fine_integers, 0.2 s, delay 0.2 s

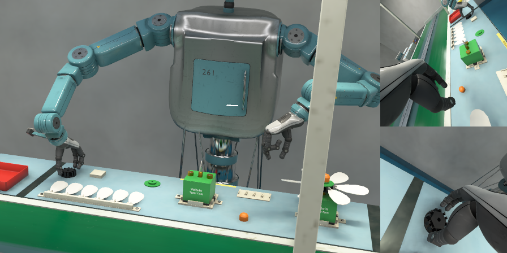R 320 -488 25, 0 0 -100, -94 35 0, 64, tips 15 7 124, 24 86 125, 6 86 125. L 407 232 204, 1 0 -100, -47 88 0, 16, tips 15 -25 124, 16 -68 125, 7 -44 74. Base. Camera 2046 339 810, -93 -21 -31, -24 97 5
32000,-48752,2511,17915,-25787,66,6390,1520,724,12397,2372,8578,12509,610,8649,12522,40690,23151,20351,-7586,30405,-22,1560,1531,-2528,12406,1551,-6791,12550,668,-4386,7412,0,0,0

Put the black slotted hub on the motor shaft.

31984,-48806,1869,17907,-25791,84,6425,1526,711,12396,2368,8591,12506,605,8672,12524,40690,23153,20347,-7586,30407,-23,1495,1516,-2542,12405,1547,-6768,12549,665,-4400,7418,0,1,0
